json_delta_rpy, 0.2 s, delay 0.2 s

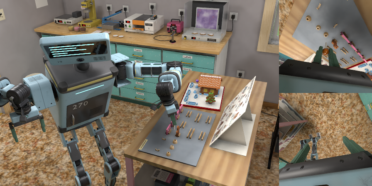R 328 -375 260, 0 0 -100, 0 -100 0, 110. L 520 303 148, 12 21 -97, -88 47 0, 20. Base. Camera 1457 -499 1012, -74 47 -49, 56 83 -4

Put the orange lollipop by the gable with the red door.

{"left": {"position": {"x": -27.2, "y": 39.4, "z": 1.2}, "rotation": {"roll": 0.1, "pitch": 0.4, "yaw": 0.4}, "grip": 0.00}}
